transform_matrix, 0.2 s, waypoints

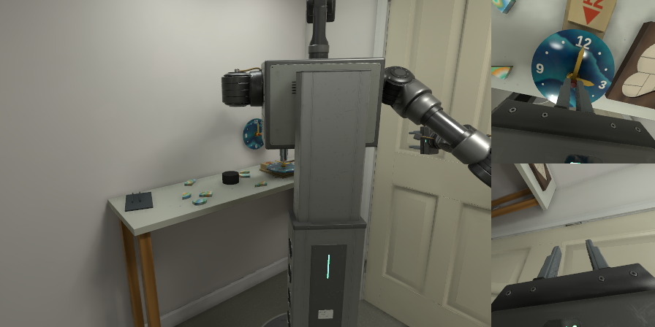R 311 -480 234, 97 16 -17, 17 3 99, 48. L 595 33 90, 0 0 -100, 61 -79 0, 11. Base. Camera -994 247 504, 96 -1 -26, -1 -100 -2
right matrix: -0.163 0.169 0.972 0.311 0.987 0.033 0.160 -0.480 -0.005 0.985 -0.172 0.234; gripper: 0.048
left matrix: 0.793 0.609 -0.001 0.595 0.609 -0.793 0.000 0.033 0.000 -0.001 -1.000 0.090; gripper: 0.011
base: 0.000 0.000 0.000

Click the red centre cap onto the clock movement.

right matrix: -0.163 0.169 0.972 0.311 0.987 0.033 0.160 -0.479 -0.005 0.985 -0.172 0.234
left matrix: 0.793 0.609 -0.001 0.595 0.609 -0.793 0.000 0.033 -0.001 -0.001 -1.000 0.088; gripper: 0.000
